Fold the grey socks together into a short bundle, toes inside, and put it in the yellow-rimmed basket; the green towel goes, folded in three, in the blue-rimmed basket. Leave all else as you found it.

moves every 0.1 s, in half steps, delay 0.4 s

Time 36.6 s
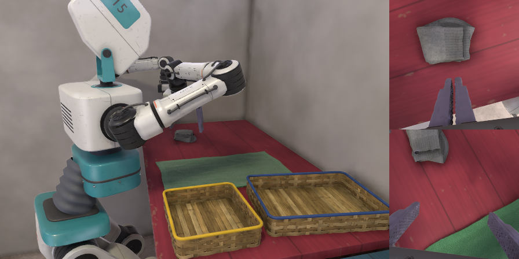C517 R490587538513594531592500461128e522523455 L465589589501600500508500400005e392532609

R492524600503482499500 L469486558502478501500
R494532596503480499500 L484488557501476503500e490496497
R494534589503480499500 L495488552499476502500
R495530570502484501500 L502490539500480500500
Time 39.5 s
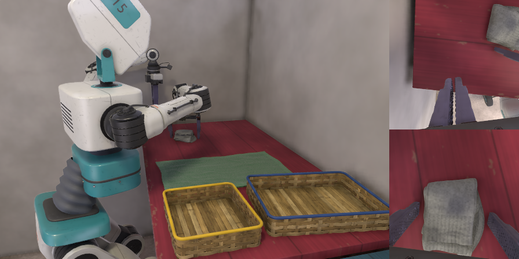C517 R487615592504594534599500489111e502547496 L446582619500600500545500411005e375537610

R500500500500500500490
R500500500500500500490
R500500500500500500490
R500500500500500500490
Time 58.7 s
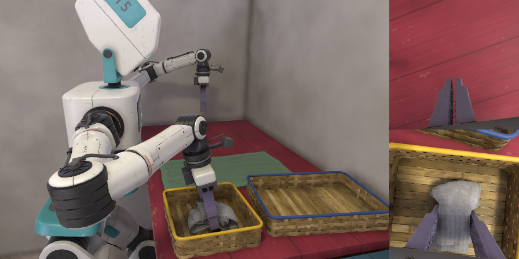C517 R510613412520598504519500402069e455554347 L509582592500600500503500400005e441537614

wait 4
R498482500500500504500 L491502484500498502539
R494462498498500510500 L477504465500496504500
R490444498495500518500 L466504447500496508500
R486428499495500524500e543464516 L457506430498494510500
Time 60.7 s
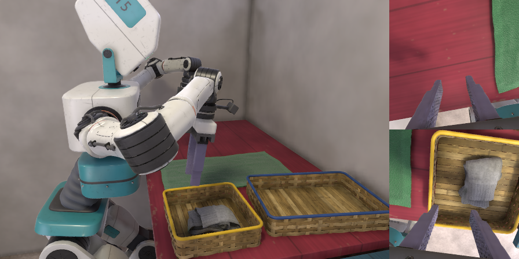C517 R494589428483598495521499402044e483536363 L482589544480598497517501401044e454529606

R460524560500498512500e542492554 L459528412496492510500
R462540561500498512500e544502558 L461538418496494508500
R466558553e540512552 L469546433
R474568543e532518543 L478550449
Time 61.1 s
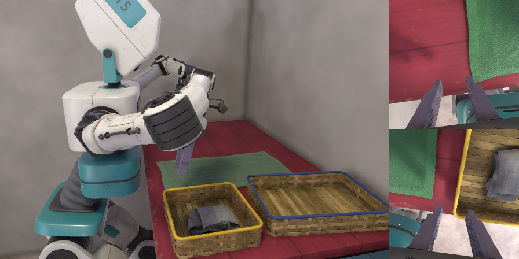C517 R486590440474596493524499403044e490532372 L473593527473596495521501402044e462526599

R481558529 L487540467498500502500
R487542520 L493528480
R496522510 L496514490
hold
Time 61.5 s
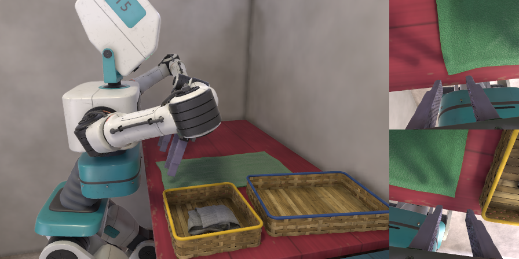C517 R477600454467594491525499403044e502532387 L464602508467594493525501403044e476525585

L502500500
R500500500500500500500
hold
hold
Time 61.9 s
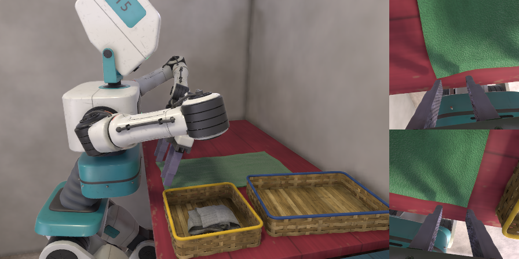C517 R475608458467594491525500403044e504535390 L462608505466594492525501403044e479527583

R496520498500506500500 L498520500500488500500
R494538498500510500500 L496538500500478500500
R496536500500508500500 L498538502500484500500
R498528500500504500460 L500528500500492500460
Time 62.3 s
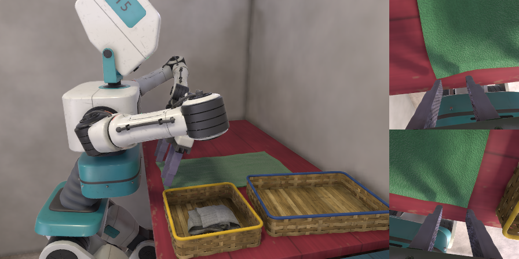C517 R475608458467594491525500403044e504535390 L463608505467594492525500403044e479527583

R498516504500502500460 L500514496500496500460
R498504506500502500490 L500504494500500498490
R498504508500500500490 L502506492500500498490
R498504506500500500490 L500504494500500500491
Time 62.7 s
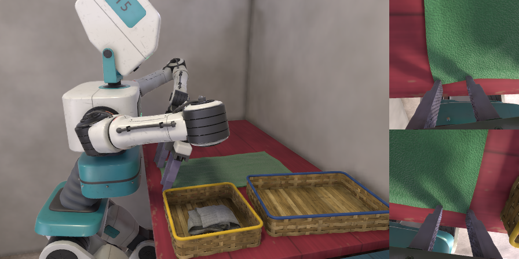C517 R474615458466594493520500402044e505539389 L462615505468594488536500407044e479530585

R498504504498500500493 L500504496500500502495
R498506508500500500492 L500504492
R500506508500500500495 L502504492
R500504508 L502504492
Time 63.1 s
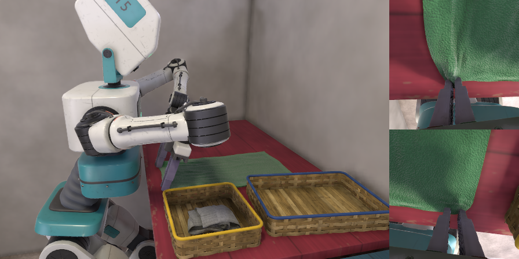C517 R473615459466594494519500402006e505539390 L463615503469594487537500407004e479530584

L502504494
R500506504
hold
hold
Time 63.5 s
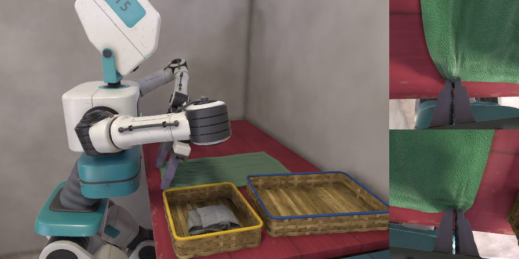C517 R473615461466594493519500402006e506539392 L463615502468594487537500407004e481530582

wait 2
R500502500500500500540
R500498500500500500540
R500496500500498500540
R500494500500498500540e498488500
R500486500500500500521
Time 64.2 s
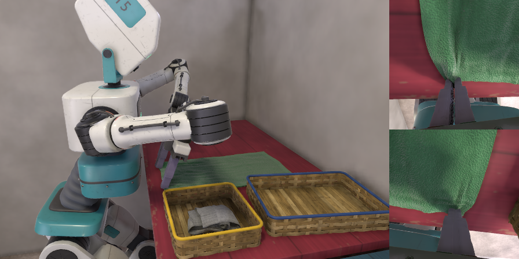C517 R473615461466594493519500402000e506539392 L463615501468594487537500407004e481530582

R500476500
R500472500
R500474500
R500486500
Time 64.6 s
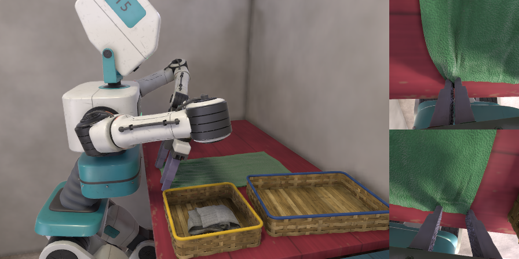C517 R473613461466594493519500402046e506537393 L463615501468594487537500407004e481530582

hold
R500500500
hold
R502504500
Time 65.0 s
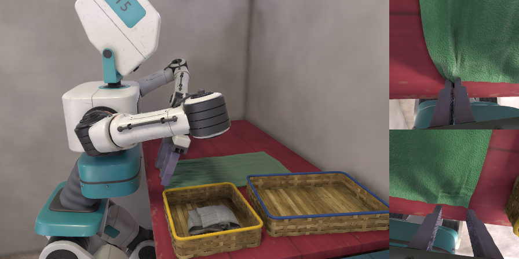C517 R473608461466594493519500402046e505535392 L463615501468594487537500407004e481530582

R504520500
R506534500500498500500
R506534500
R504526500
R500514500
hold
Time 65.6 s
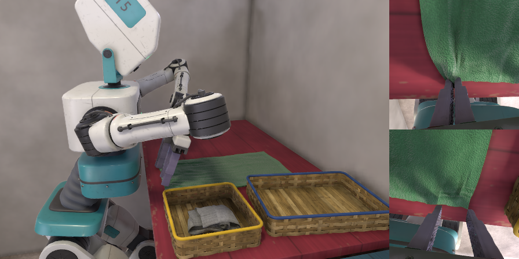C517 R473611461466594493519499402046e506537393 L463615501468594487537500407004e481530582

R500506500500500500490
R500504500500498500490
R500504500500500500490
hold
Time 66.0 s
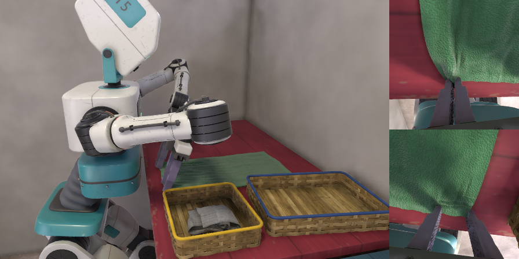C517 R474615461466594493520500402046e506539393 L463615501468594487537500407004e481530582

R500506498500500500490
R500506498500500500497
hold
hold
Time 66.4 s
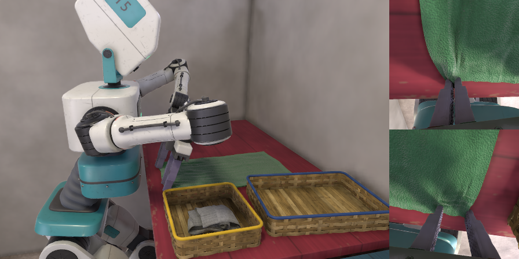C517 R474615461466594493520500402036e506539393 L463615501468594487537500407004e481530582

R500504498498500500490
hold
hold
hold
R500506498498500500490
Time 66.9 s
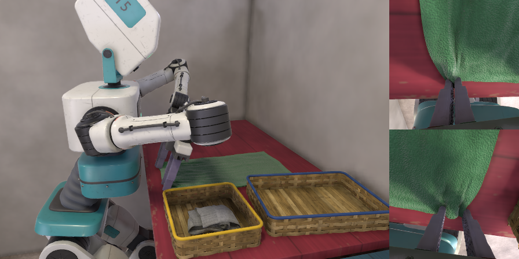C517 R474615461466594494520501402033e506539392 L463615501468594487537500407004e481530582

hold
R500504498
hold
R500504498500500500494
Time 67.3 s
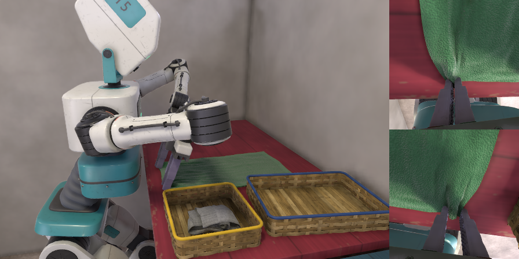C517 R474615461466594493520500402013e506539393 L463615501468594487537500407004e481530582

R500504498500500500494
hold
hold
hold
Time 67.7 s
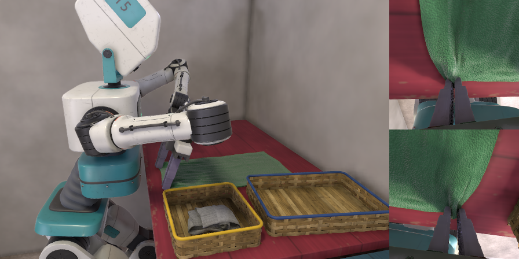C517 R474615462466594493520500402006e506539393 L463615501468594487537500407004e481530582

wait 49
R506490498 L506490502500506500500
R514472499498498500500e496480502 L514472505500512500500e496486498
R526450503498498502500e494472504 L526450509502518502500
R536436507498498504500e496476508 L540436512502520504500
R552436510498498506500e500482512 L551436514500516508500
R564446513498498508500e503486520 L563446517498508508500
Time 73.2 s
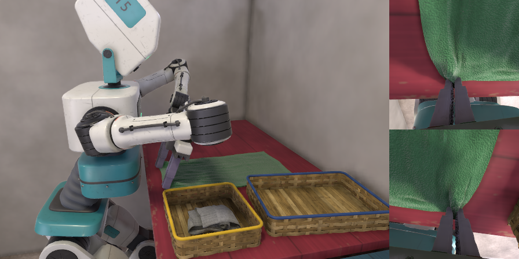C517 R475613462466594493521500402005e506537393 L464613501468594487535499406004e480529582

R571464517498498508500e509494526 L575464519498504508500
R577484517498500508500 L581484519500502508500
R581508517498500508500 L583508519500500508500
R581526517496500508500 L581526519500500508500
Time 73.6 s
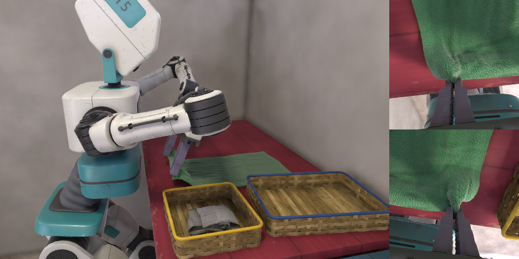C517 R485600464463593492522500402005e506533395 L474600504463592491523500403004e479527582

R577538517496500508500 L579538519500500508500
R573546517498500506500e518530553 L577544517500500506500e527532467
R573544515498500504500e514526555 L575544517500500504500e525528465
R571538515498500502500e512526557 L571538517500500502500
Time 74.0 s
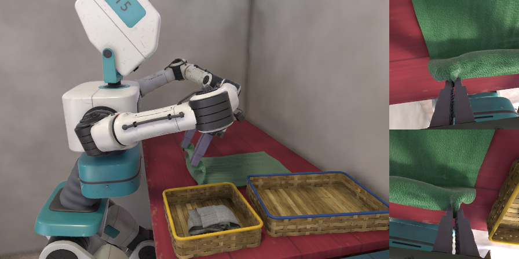C517 R502598468456589491522501403005e510537404 L492598508456589489523499403004e484533579

R558528512 L557528514
R542518508500500498523 L544518510502502498524
R530512505500500496500 L530510507
R522508505 L520508505502500496500
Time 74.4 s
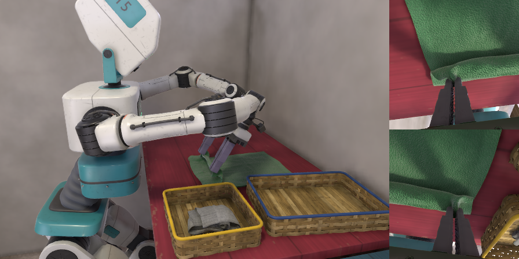C517 R518606472451586489522500402005e513543416 L509606512451586488523500403004e489540571

R520504505500498494500 L518504507502500494500
R520502505 L520502507
R524496503502500496500 L522496507500500496500
R526492501502500494516 L524492509500500494516
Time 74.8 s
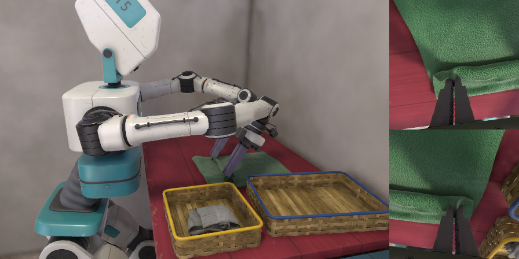C517 R527610473451587489522500402020e514546422 L518610514451587489522500403004e492543567

R522486501502500490500 L522486509502500490500
R520480503503500486500 L520480507505500486500
R528474503505500478500 L526474511505500478500
R540468504507500470500 L537468515507500470500
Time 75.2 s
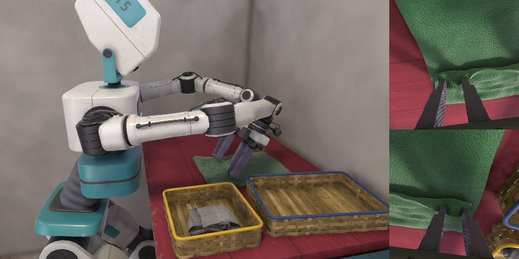C517 R532609474454588490523500403038e514545424 L522609516454588489523500403038e492542566

R552470508507500468500 L549470518507500468500e484458511
R562476512507500466500 L557476520507500466500
R571482517507500466500 L569482523507498466500
R579488519509498466500 L575488523507498466500
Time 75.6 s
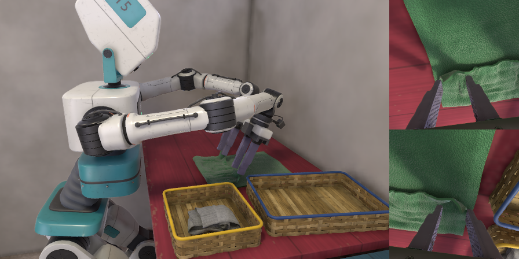C517 R538604475467594492523500403044e513539421 L528604518467594492522500403044e490536568

R585494523509498466500e498488510 L583494523509498466500
R589498526509498466500 L585500525509498466500
R587504525507498466500 L583504525507498466500e498494498
R583510523507498466500 L583508523507498466500
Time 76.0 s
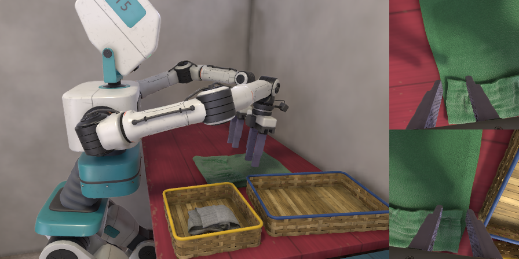C517 R552599478492600498523500403044e512535420 L542599523492600498523500403044e487531570

R583520523507500474500 L583518521507500474500
R581530521505500484500 L579528519505500484500
R565532517502500488500 L565532517502500490500
R544526512502500492500 L544524510500500492500
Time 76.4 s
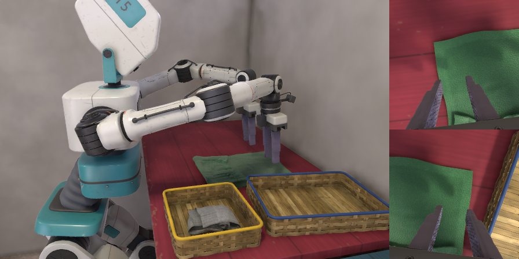C517 R569599482514599504525500403044e511535423 L558599528514599504525500403044e487530569

R522514505 L520512505500500494500
R506506502500500498500
hold
hold
